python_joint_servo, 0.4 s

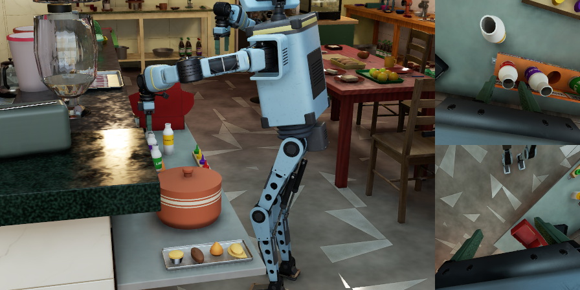R joints 100 41 -62 114 -80 115 -105, 389 -189 419, 0 1 -100, 0 100 1, 110. L joints 96 53 -102 83 -92 74 -114, 509 378 159, 0 1 -100, -57 82 1, 48. Torso joints 502. Base. Camera -724 2491 917, 37 -87 -33, -92 -39 0
right.servo_j([1.744, 0.710, -1.079, 1.982, -1.388, 2.006, -1.831])
right.gripper.move(0.110)
left.servo_j([1.673, 0.924, -1.779, 1.446, -1.599, 1.284, -1.997])
left.gripper.move(0.048)
torso.move(0.502)
base.move(0.000, 0.000, 0.000)

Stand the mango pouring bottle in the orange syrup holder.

left.servo_j([1.791, 0.940, -1.779, 1.618, -1.570, 1.385, -1.852])
